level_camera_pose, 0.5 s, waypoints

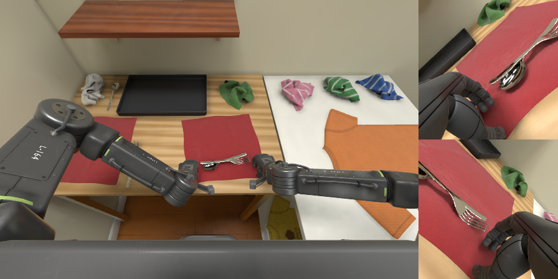R 178 630 268, 0 100 3, -11 -3 99, 28, tips 13 19 104, 17 59 105, 3 61 105, -10 61 102, -23 63 92. L -53 629 246, 5 100 4, 0 4 -100, 31, tips 12 -17 105, 18 -61 105, 3 -60 106, -11 -61 102, -23 -63 91. Base. Head 0 57. Camera 1503, 0 84 54, 100 0 0
R544657317500600503489497599028t500500500i500500500m500500500r500500500l500500500 L487657311505600504500504400031t500500500i500500500m500500500r500500500l500500500 B500500500 E500500

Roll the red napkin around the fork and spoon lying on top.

R544660317500600503489497599030i500501500m500500501 L487660312505600504500504400030i500499500
